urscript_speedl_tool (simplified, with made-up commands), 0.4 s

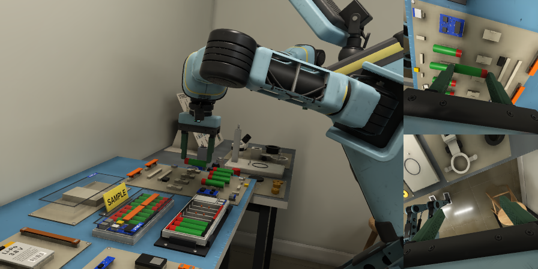R 476 136 1644, 0 100 0, 40 0 92, 110. L 9 259 1047, 0 100 0, -96 0 27, 64. Base. Camera 341, 2 18 98, 100 -9 0

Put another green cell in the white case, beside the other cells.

right: speedl(in_tool([0.000, 0.000, 0.000, 0.00, 0.00, 0.00]), a=5)
right: rq_move(0)
left: speedl(in_tool([0.258, -0.081, 0.000, 0.00, 0.00, 0.00]), a=5)
left: rq_move(118)
set_base([0.000, 0.000, 0.000])
